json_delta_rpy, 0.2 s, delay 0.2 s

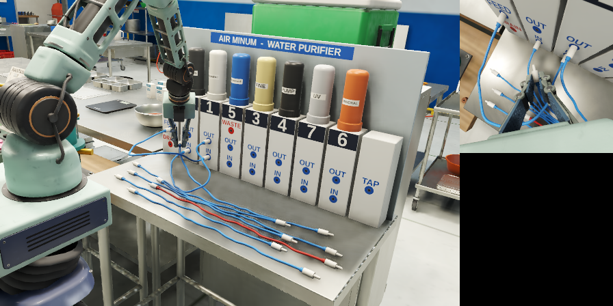R 583 175 124, 32 29 -90, 67 -74 0, 13. Base. Camera -316 -682 563, 76 55 -36, 60 -80 5

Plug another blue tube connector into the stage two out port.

{"arm": {"position": {"x": 3.9, "y": 8.0, "z": 16.0}, "rotation": {"roll": 0.3, "pitch": 0.0, "yaw": -8.8}, "grip": 0.00}}
